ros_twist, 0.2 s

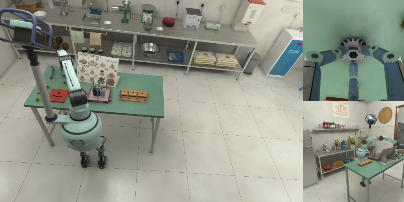R 598 306 32, 0 0 -100, -37 -93 0, 33, tips 0 -24 146, 21 12 146, -22 13 146. Base. Camera -1055 -401 1437, 68 -11 -73, -3 -99 11

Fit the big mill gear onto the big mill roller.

twist: {linear: {x: -0.001, y: 0.000, z: -0.037}, angular: {x: -0.02, y: 0.01, z: 0.11}}
gripper: {position: 0.026}
thumb: {thumb_x: 0.000, thumb_y: 0.017, thumb_z: 0.000}
index: {index_x: -0.011, index_y: -0.006, index_z: 0.000}
middle: {middle_x: 0.014, middle_y: -0.005, middle_z: 0.000}
cmd_vel: {linear: {x: 0.000, y: 0.000}, angular: {z: 0.00}}
